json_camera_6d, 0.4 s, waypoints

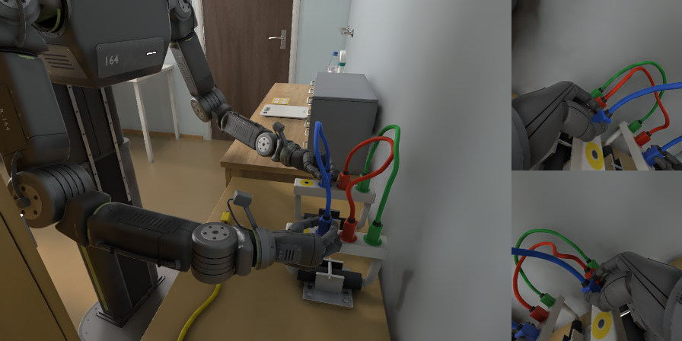R 121 97 516, 59 -24 77, 80 30 -53, 13, tips 16 26 104, 20 52 106, 1 53 105, -8 36 47, -18 35 43. L 159 10 670, 10 54 -83, -99 5 -9, 13, tips 13 -27 104, 17 -53 106, 1 -53 106, -9 -36 47, -18 -35 43. Base. Camera 1246, 0 -87 -49
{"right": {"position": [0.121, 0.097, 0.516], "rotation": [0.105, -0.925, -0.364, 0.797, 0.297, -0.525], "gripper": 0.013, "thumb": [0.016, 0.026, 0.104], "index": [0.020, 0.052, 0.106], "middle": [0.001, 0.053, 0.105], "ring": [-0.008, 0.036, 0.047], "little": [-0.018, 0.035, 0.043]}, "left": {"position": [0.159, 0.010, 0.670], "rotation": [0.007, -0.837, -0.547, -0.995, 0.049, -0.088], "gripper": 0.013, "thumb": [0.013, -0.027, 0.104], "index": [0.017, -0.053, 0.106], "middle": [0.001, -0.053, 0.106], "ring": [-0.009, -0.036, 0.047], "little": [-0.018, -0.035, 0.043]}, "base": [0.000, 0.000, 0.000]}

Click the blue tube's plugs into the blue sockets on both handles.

{"right": {"position": [0.121, 0.095, 0.514], "rotation": [0.105, -0.925, -0.366, 0.797, 0.298, -0.525], "gripper": 0.000, "thumb": [0.017, 0.058, 0.088], "index": [0.016, 0.032, 0.097], "middle": [0.004, 0.036, 0.097], "ring": [-0.008, 0.037, 0.047], "little": [-0.018, 0.035, 0.043]}, "left": {"position": [0.159, 0.008, 0.669], "rotation": [0.012, -0.838, -0.545, -0.995, 0.045, -0.091], "gripper": 0.000, "thumb": [0.018, -0.058, 0.088], "index": [0.017, -0.032, 0.097], "middle": [0.004, -0.034, 0.096], "ring": [-0.009, -0.036, 0.047], "little": [-0.018, -0.035, 0.043]}, "base": [0.000, 0.000, 0.000]}
